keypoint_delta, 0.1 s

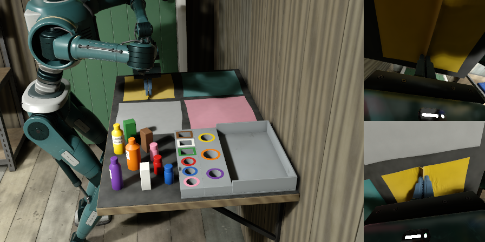R -163 767 1581, 0 100 1, -99 0 -10, 3. L -178 767 1773, 1 100 0, -99 1 -11, 2. Base. Camera 1608, -2 50 87, 100 3 0

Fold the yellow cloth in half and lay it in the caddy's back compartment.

R501483500494500499502500500 L498483500506500501497500500 B500500500
